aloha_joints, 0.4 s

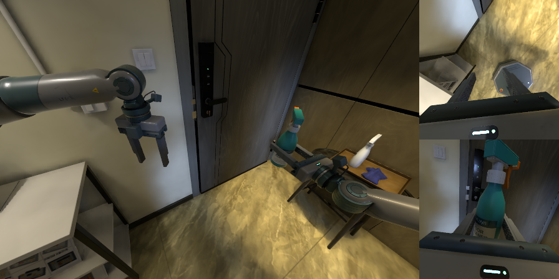R joints 63 76 -84 135 146 36 108, 618 -264 966, 90 43 0, 43 -90 0, 66. L joints 110 48 -91 122 -71 95 -114, 484 219 978, 0 0 -100, -15 -99 0, 80. Torso joints 579. Base. Head 3 35. Camera 141 6 1321, 81 4 -58, 5 -100 0
[1.917, 0.831, -1.582, 2.129, -1.245, 1.650, -1.987, 0.63, 1.100, 1.329, -1.473, 2.351, 2.549, 0.620, 1.884, 0.51, 0.579, 0.000, 0.000, 0.000, 0.052, 0.619]

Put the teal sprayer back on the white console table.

[1.916, 0.825, -1.584, 2.124, -1.246, 1.652, -1.987, 0.63, 1.099, 1.329, -1.472, 2.346, 2.547, 0.613, 1.889, 0.44, 0.579, -0.038, 0.035, 0.071, 0.052, 0.620]
